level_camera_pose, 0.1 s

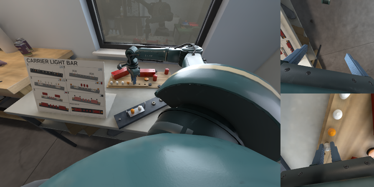R -48 431 542, 0 100 1, -49 -1 87, 19. L -498 190 20, 0 100 0, -62 0 -78, 110. Base. Head -52 46. Camera 475, 0 72 70, 100 0 0
R488608385500600501451499587019 L375547255500600500438500422110 B500500500 E500500

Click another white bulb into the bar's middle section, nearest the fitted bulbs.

R490602383500600501451499587011
